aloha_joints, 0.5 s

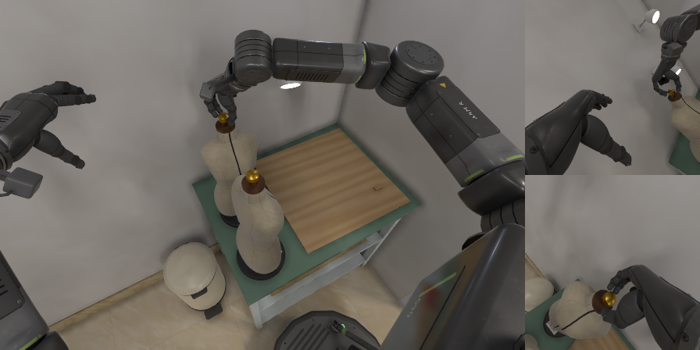R joints 100 30 -87 79 67 -75 51, 620 -136 1182, 3 -2 -100, 100 2 3, 35, tips 15 21 124, 23 71 125, 6 71 125, -10 40 66, -22 39 59. L joints 79 27 -30 64 88 -69 -31, 644 146 1316, 33 -47 -82, -47 67 -58, 96, tips 15 12 123, 21 -106 124, 4 -106 125, -13 -107 122, -28 -104 102. Torso joints 388. Base. Camera 164 170 1640, 44 -41 -80, -72 -70 -3
[1.384, 0.467, -0.518, 1.110, 1.543, -1.209, -0.550, 1.00, 0.015, 0.012, 0.123, 0.021, -0.106, 0.124, 0.004, -0.106, 0.125, -0.013, -0.107, 0.122, -0.028, -0.104, 0.102, 1.751, 0.515, -1.520, 1.380, 1.168, -1.302, 0.882, 0.36, 0.015, 0.021, 0.124, 0.023, 0.071, 0.125, 0.006, 0.071, 0.125, -0.010, 0.040, 0.066, -0.022, 0.039, 0.059, 0.388, 0.000, 0.000, 0.000]

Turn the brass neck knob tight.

[1.390, 0.466, -0.519, 1.105, 1.542, -1.212, -0.548, 1.00, 0.015, 0.012, 0.123, 0.021, -0.106, 0.124, 0.004, -0.106, 0.125, -0.013, -0.107, 0.122, -0.028, -0.104, 0.102, 1.716, 0.580, -1.462, 1.320, 1.416, -1.125, 0.329, 0.32, 0.015, 0.023, 0.125, 0.024, 0.071, 0.125, 0.006, 0.071, 0.126, -0.010, 0.040, 0.066, -0.021, 0.039, 0.059, 0.385, 0.000, 0.000, 0.001]
